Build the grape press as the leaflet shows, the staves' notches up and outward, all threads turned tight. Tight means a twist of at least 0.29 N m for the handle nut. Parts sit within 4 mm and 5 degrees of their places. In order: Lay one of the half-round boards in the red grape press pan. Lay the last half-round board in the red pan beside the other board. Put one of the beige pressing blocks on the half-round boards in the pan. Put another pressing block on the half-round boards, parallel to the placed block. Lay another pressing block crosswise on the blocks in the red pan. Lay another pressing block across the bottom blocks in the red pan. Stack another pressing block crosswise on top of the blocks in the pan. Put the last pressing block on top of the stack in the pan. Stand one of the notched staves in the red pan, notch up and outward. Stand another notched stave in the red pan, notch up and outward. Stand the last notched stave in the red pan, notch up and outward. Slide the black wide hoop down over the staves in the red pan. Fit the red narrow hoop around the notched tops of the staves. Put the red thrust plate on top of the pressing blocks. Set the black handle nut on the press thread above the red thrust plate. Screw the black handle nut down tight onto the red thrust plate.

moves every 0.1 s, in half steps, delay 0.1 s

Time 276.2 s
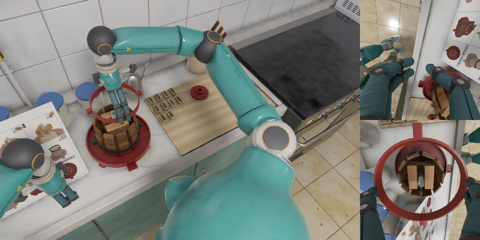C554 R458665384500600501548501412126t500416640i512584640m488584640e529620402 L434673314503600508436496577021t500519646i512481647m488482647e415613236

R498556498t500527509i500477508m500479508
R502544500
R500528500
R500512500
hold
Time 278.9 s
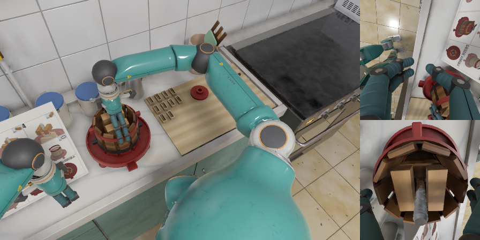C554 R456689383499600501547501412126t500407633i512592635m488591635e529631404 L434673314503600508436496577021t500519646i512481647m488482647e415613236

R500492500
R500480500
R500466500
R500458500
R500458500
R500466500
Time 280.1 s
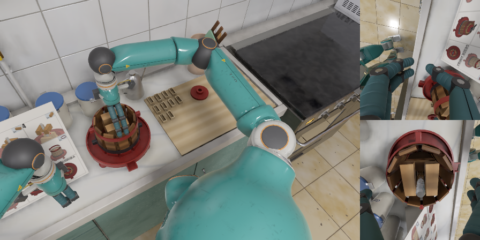C554 R456677383499600501547501412126t500407633i512592635m488592635e528626403 L434673314503600508436496577021t500519646i512481647m488482647e415613236

R504472502t500512509i500488509m500488509
R517466510t500512508i500488508m500489508
R538478519t500511507i500488507m500488507
R563490530500502500500t500511505i500487505m500487505
R583496543500504498500t500509503i500488503m500488503
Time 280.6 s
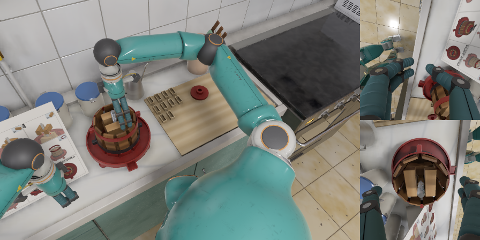C554 R462672385499600501547501412126t500421644i512577645m488578645e532623404 L434673314503600508436496577021t500519646i512481647m488482647e415613236

R592504552500504498500t500508501i500490501m500490501
R596510557i500488500m500488500
R591518558500502500500t500504500i500489500m500488500
R587526561500504500500t500509500i500489500m500488500
R580534565500504498500t500510500i500489500m500488500
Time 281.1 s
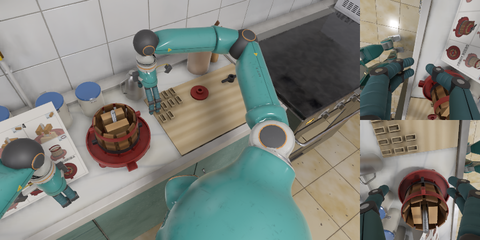C554 R486674400499600501544502410109t500433646i512558647m488558647e558623412 L434673314503600508436496577021t500519646i512481647m488482647e415613236

R574542570500504498500t500509500i500489500m500488500
R570548569t500508500i500489500m500488500
R570550571500504500500t500508500i500489500m500488500
R570550571t500509500i500489500m500488500e564500490
R570550571500502500500t500510500i500490500m500495500
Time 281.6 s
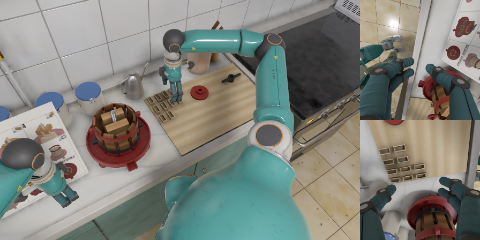C554 R506686419499600501541501409077t500447646i512542647m488540647e580626412 L434673314503600508436496577021t500519646i512481647m488482647e415614236

R568548571500504498500t500510500i500495500m500495500
R570550571500504498500t500510500i500496500
R570550571t500509500m500497500
R568550571500502500500t500502499i500497499m500497499
R566548569500504500500t500509498i500491498m500491498
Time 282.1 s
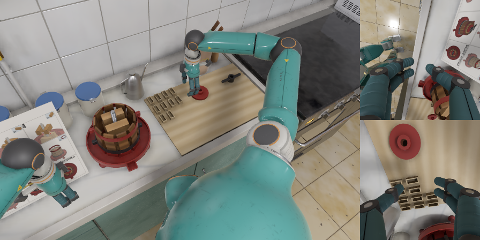C554 R525700438500600500539500408055t500461646i512534647m488534647e592627409 L434673314503600508436496577021t500519646i512481647m488482647e415613236

R564546567502504500500t500502500i500499500m500499500
R553540555t500509499i500495500m500495500
R537528539502502500500t500500501i500504501m500504501
R521516523
R509506509
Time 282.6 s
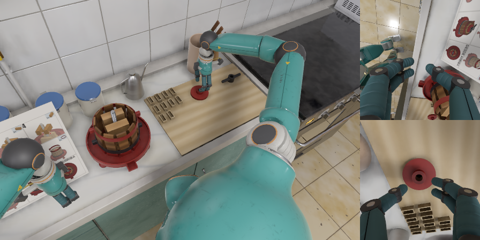C554 R539710452500600500536500407046t500467645i512530647m488530646e597630408 L434673314503600508436496577021t500519646i512481647m488482647e415613236

Rt500499500
hold
hold
R498514500
R498530498498500500500
R500538498
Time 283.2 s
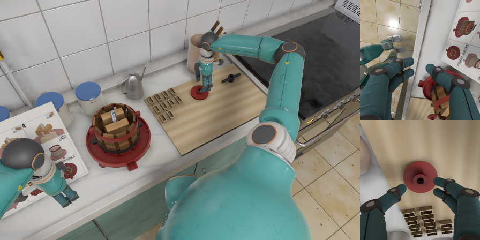C554 R540713452500600500536500407050t500466646i512533647m488533646e597630408 L434673314503600508436496577021t500519646i512481647m488482647e415613236

R500536500
R500530500
R500522500
R500512500
hold
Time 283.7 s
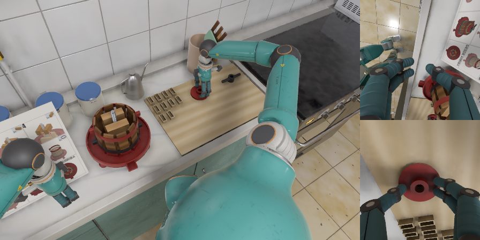C554 R540720452500600500536500407050t500466646i512533647m488533646e595634409 L434673314503600508436496577021t500519646i512481647m488482647e415613236

hold
Rt500509500i500492500m500492500
Rt500512500i500488500m500488500
Rt500512500i500488500m500488500
Rt500512500i500488500m500488500
Rt500505498i500499499m500498499
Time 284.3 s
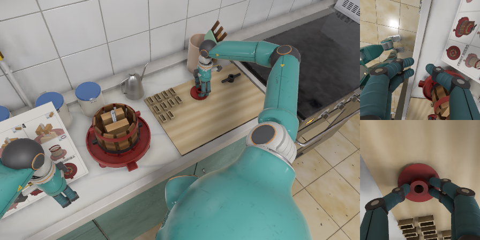C554 R540720452500600500536499407034t500474646i512525646m488525647e595634409 L434673314503600508436496577021t500519646i512481647m488482647e415613236

Rt500513494i500494497m500492496
Rt500522489i500487494m500484493
Rt500524489i500484494m500482493
R500490498t500522491i500485495m500482494
R500472500t500516494i500490497m500486496e502482498
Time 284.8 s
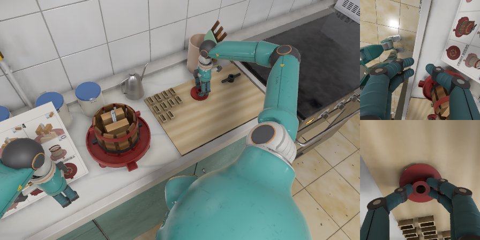C554 R540721452500600500536500407023t500480644i512519645m488521645e595634409 L434673314503600508436496577021t500519646i512481647m488482647e415613236

R494458499t500517493i500489496m500484495
R487460490t500519492i500486495m500482494
R474456479500502500500t500522490i500484494m500480492
R458450464t500523490i500483494m500479492
R444442452
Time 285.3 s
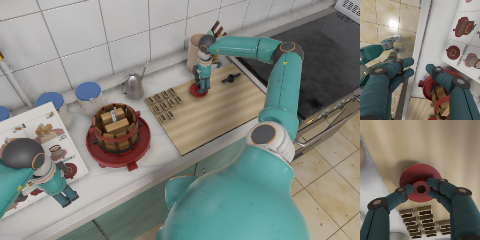C554 R537712450500600500536500407023t500480644i512519645m488521646e595630409 L434673314503600508436496577021t500519646i512481647m488482647e415614236

R436438446
R435438443500502500500
R433436443
R433436443
R433436443498502500500e455486508
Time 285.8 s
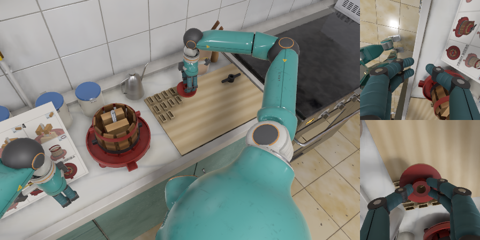C554 R521696436500600500535500406023t500480644i512519645m488521646e590627410 L434673314503600508436496577021t500519646i512481647m488482647e415614236

R435436443
R435436443
R435440443
R433436443500502500500
R431434443
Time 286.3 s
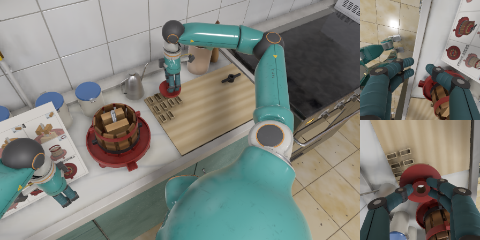C554 R503680421500600500534500406023t500480644i512519645m488521646e577624412 L434673314503600508436496577021t500519646i512481647m488482647e415613236

R433438441500502500500
R431444441
R427448438500502500500
R425460436
R422470434498502500500e414482477
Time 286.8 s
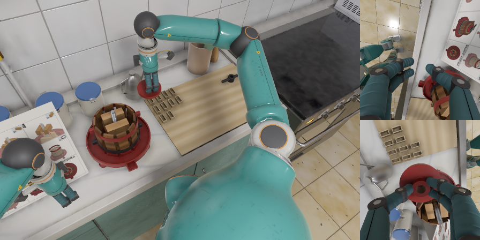C554 R485666407501600501532501405023t500480644i512519645m488521646e556620411 L434673314503600508436496577021t500519646i512481647m488482647e415613236

R420482431e413484473
R418490431500502500500
R425500438
R438502448
R458514464
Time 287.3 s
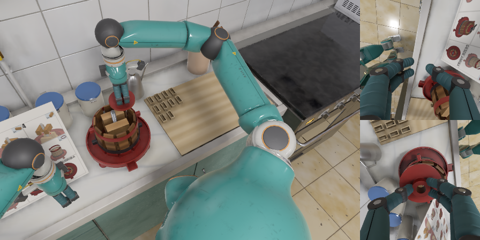C554 R462660388501600501530500405023t500480644i512519645m488521646e533617403 L434673314503600508436496577021t500519646i512481647m488482647e415614236

R478524481
R493522493
R500510500
R500500500500502502500
hold
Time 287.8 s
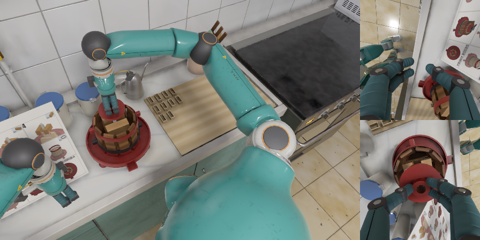C554 R456665382501600501530500405023t500480644i512519645m488521646e527619401 L434673314503600508436496577021t500519646i512481647m488482647e415614236

R500496500500500500500
R502500502
R501508504496500499500
R501512504
R502510502
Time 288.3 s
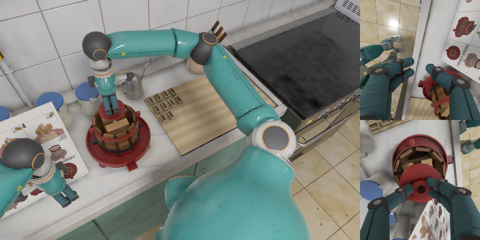C554 R456666383501600500530500405023t500480644i512519645m488521646e527620401 L434673314503600508436496577021t500519646i512481647m488482647e415614236

R502508500
R500508500500500498500m500478492
R500504500
R500500500
hold
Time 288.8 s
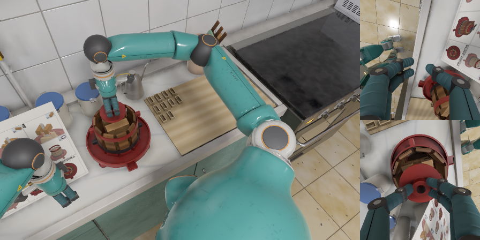C554 R456669383502600499529498404023t500480644i512519645m488521646e527622401 L434673314503600508436496577021t500519646i512481647m488482647e415614236

hold
R500512500
R500528500500500502500
R500536500
R500532500
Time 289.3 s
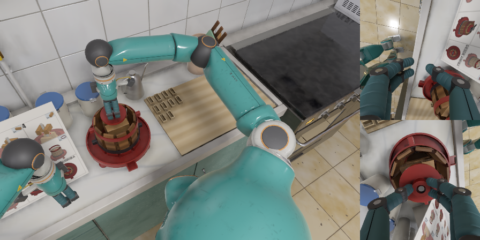C554 R456674383501600499530499404023t500480644i512519645m488521646e527623402 L434673314503600508436496577021t500519646i512481647m488482647e415614236

R500526500
R500516500
R500506500
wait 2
R500502500t500511496i500491497m500488496
Rt500499500i500499500m500499500
Rt500498500i500501500m500501500
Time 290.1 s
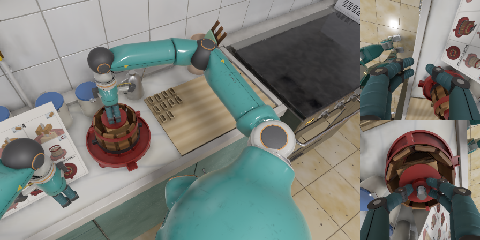C554 R456679383501600499530499404023t500480644i512519646m488521646e528626403 L434673314503600508436496577021t500519646i512481647m488482647e415614236

Rt500498500i500503500m500503500
Rt500497500i500504500m500504500
Rt500493500i500508500m500507500
Rt500490501i500508500m500508500
Rt500490501m500508500
Rt500491501
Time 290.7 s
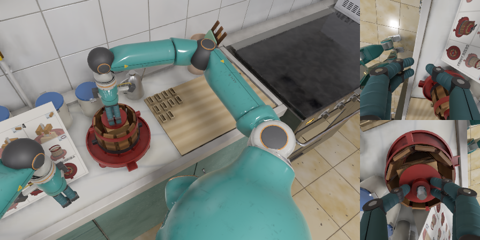C554 R456679383501600499530499404040t500472644i512528646m488529646e528627403 L434673314503600508436496577021t500519646i512481647m488482647e415614236

Rt500493501m500501500
R502492500i500501500m500498500
R502474500t500497501
R502458500t500502501i500500501
R504452502t500504500
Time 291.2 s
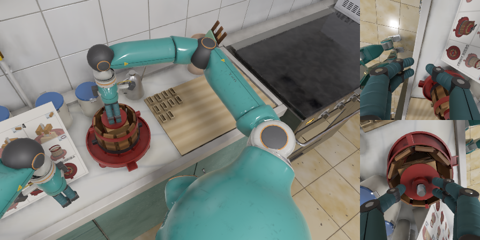C554 R456675383501600499530499404049t500464646i512530646m488531646e528625403 L434673314503600508436496577021t500519646i512481647m488482647e415614236

R515462508
R534482518500498500500
R556496531500496500500
R577500544500496500500t500501500
R588500550500496500500
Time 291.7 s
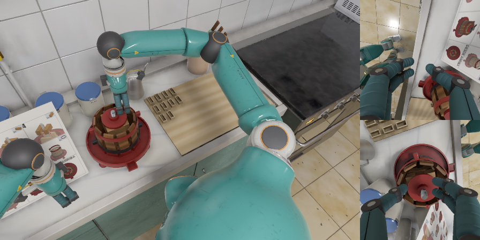C554 R465669388501600499531499405045t500468646i512530647m488530646e535622405 L434673314504600508436496577021t500519646i512481647m488482647e415614236

R594500552500496500500
R594500552500494500500
R594500552
R594500552500496498500
R594500552500494498500e599488497
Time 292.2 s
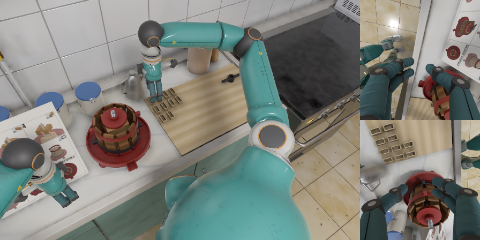C554 R491669402500600499535499406044t500469646i512530647m488530646e561622412 L434673314504600508436496577021t500519646i512481647m488482647e415614236

R592500552500494500500
R592500552500496500500
R594502552500496498500
R594500554502494498500
R594500552502494500500
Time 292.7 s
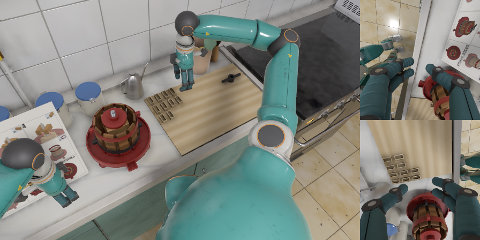C554 R516669416500600499539499408044t500469646i512530647m488530646e588619409 L434673314504600508436496577021t500519646i512481647m488482647e415613236

R594500552500496500500
R592500552500496500500
R592504554500496498500
R587510558502496498500
R585522561502494500500
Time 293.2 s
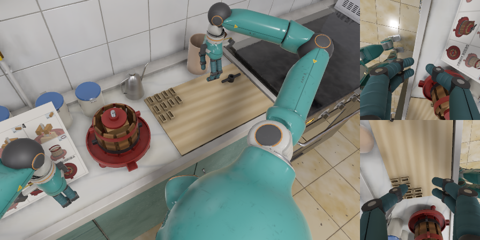C554 R541670430500600499543499410044t500469646i512530647m488530646e607615400 L434673314503600508436496577021t500519646i512481647m488482647e415613236

R577534564
R566548565500496500500
R556558566500496498500
R552566567502496498500
R548568567502496500500
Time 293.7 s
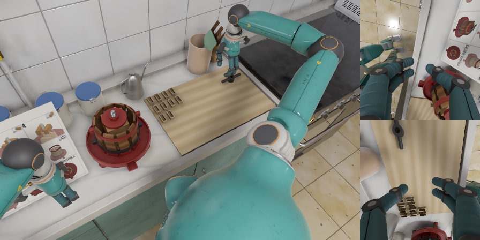C554 R560682448500600499547498412044t500469646i512530647m488530646e613615396 L434673314503600508436496577021t500519646i512481647m488482647e415613236

R546570568
R546570568502498500500
R546572566502496500500
R544568564502496500500
R541566562e462536527
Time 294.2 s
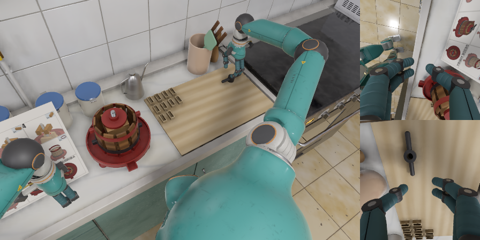C554 R572699464500600499550499413044t500469646i512530647m488530646e608622401 L434673314503600508436496577021t500519646i512481647m488482647e415613236

R534554551502498500500e462532525
R523536537e476530515
R516520520
R507510507500498498500
hold
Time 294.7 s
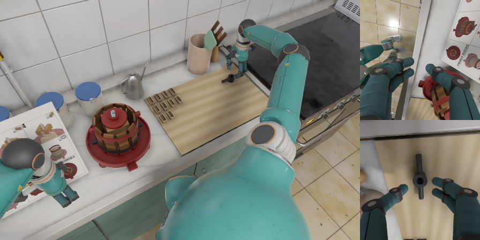C554 R580711475500600499551500414044t500469646i512530647m488530646e600631407 L434673314503600508436496577021t500519646i512481647m488482647e415614236

hold
hold
R500514498t500498500i500502500m500502500
R498530498
R498536498502500500500
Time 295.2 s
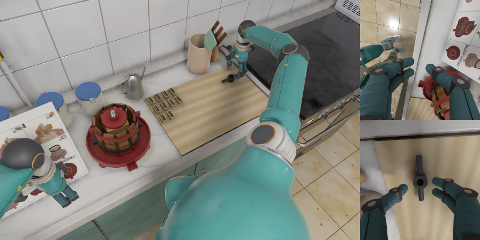C554 R580713476500600499552499415046t500468646i512531647m488531646e600631407 L434673314503600508436496577021t500519646i512481647m488482647e415614236

R498534498
R500530498
R500524500
R500512500
hold
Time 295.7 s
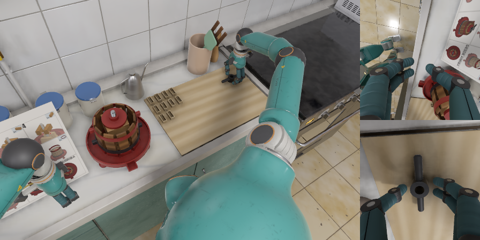C554 R580721475500600500552500415048t500467646i512532647m488532646e599635408 L434673314503600508436496577021t500519646i512481647m488482647e415614236

hold
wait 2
Rt500509500i500491500m500492500
Rt500512500i500488500m500489500
Rt500512500i500487500m500489500
Rt500511500i500489500m500489500
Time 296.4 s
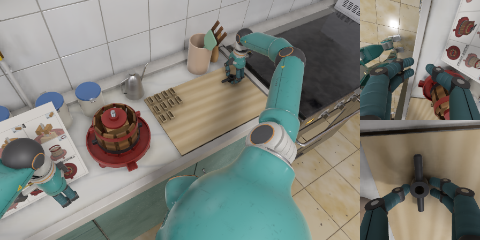C554 R580721475500600500552500415032t500475646i512523647m488524646e599635408 L434673314503600508436496577021t500519646i512481647m488482647e415614236

Rt500498500i500499500m500496501
Rt500506498i500495498m500498499
R500502500t500517493i500487495m500491496
Rt500526489i500481493m500484494
R500490500t500528487i500478492m500481493
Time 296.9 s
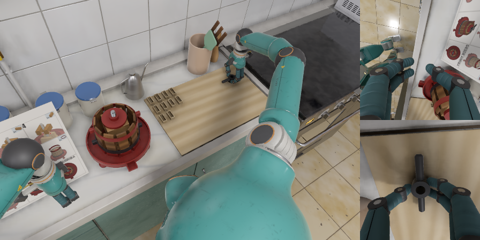C554 R580721475500600500552500415025t500478646i512520647m488520646e599635408 L434673314503600508436496577021t500519646i512481647m488482647e415614236

R500470500i500478491
R498448498500498500500i500477491
R495432489500494500500
R483424476500482500500
R469422458500468500500
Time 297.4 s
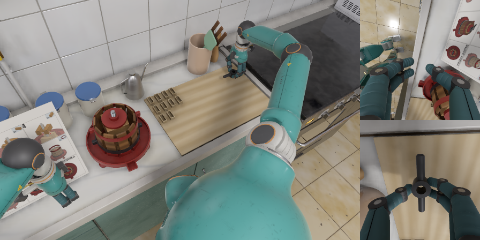C554 R579710474500600500555500417023t500480645i512520647m488519646e601630406 L434673314503600508436496577021t500519646i512481647m488482647e415614236

R461422445500458500500
R457420438500454500500
R456420434500452500500
R456422434500454500500
R456420436500454500500
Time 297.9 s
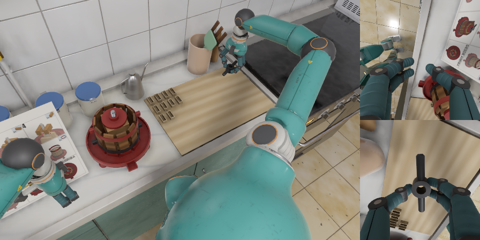C554 R568689458500600501583501445023t500480645i512520647m488519646e610618399 L434673314503600508436496577021t500519646i512481647m488482647e415614236

R454420436498452500500
R454422436498452498500
R450424435500450498500
R442432434500446500500
R432446435498440500500
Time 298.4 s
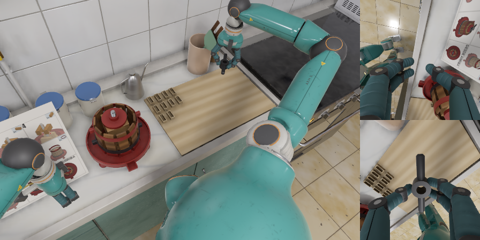C554 R556670443501600501598500482023t500480645i512520647m488519646e614613394 L434673314503600508436496577021t500519646i512481647m488482647e415614236

R421462438498436500500
R415476441498434500500
R408488444500434500500e445510535
R406496446500432500500
R406498448500432500500
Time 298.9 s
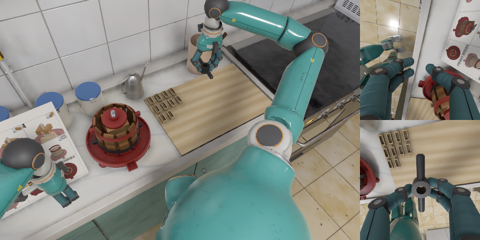C554 R532661425500600501588499547023t500480645i512520647m488519646e604615401 L434673314503600508436496577021t500519646i512481647m488482647e415614236

R406500448500432500500
R404498447500432500500
R406500446500432500500
R406500446500432500500e407508518
R406498448500432500500e404506512
